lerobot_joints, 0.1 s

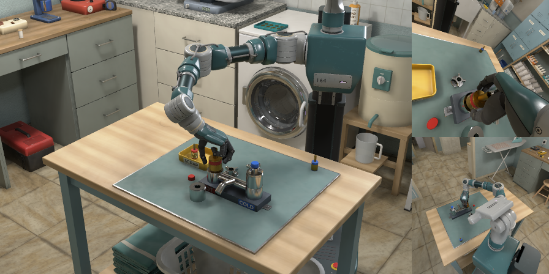R joints 92 57 -100 66 131 -92 -104, 532 -316 111, 0 2 -100, -37 93 1, 48, tips 15 15 125, 24 78 125, 7 78 125, -10 40 66, -22 39 59. Torso joints 670. Base. Camera 2014 59 1001, -85 -23 -47, -26 97 -1
{"j1.pos": 92.1, "j2.pos": 56.6, "j3.pos": -99.8, "j4.pos": 66.2, "j5.pos": 131.0, "j6.pos": -91.6, "j7.pos": -104.4, "grip.pos": 50, "thumb_x.pos": 14.9, "thumb_y.pos": 14.9, "thumb_z.pos": 124.6, "index_x.pos": 23.6, "index_y.pos": 78.2, "index_z.pos": 125.2, "middle_x.pos": 6.6, "middle_y.pos": 78.2, "middle_z.pos": 125.3, "ring_x.pos": -10.2, "ring_y.pos": 39.9, "ring_z.pos": 66.0, "little_x.pos": -21.7, "little_y.pos": 39.3, "little_z.pos": 59.1, "t1.pos": 670.1, "forward.pos": 0.0, "left.pos": 0.0, "turn_left.pos": 0.0}

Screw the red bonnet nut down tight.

{"j1.pos": 92.8, "j2.pos": 48.2, "j3.pos": -102.1, "j4.pos": 58.7, "j5.pos": 125.8, "j6.pos": -106.1, "j7.pos": -128.3, "grip.pos": 44, "thumb_x.pos": 14.9, "thumb_y.pos": 19.9, "thumb_z.pos": 124.6, "index_x.pos": 23.6, "index_y.pos": 74.2, "index_z.pos": 125.2, "middle_x.pos": 6.6, "middle_y.pos": 74.2, "middle_z.pos": 125.3, "ring_x.pos": -10.3, "ring_y.pos": 39.9, "ring_z.pos": 65.6, "little_x.pos": -21.5, "little_y.pos": 39.3, "little_z.pos": 59.1, "t1.pos": 671.0, "forward.pos": -0.1, "left.pos": 0.0, "turn_left.pos": 0.0}
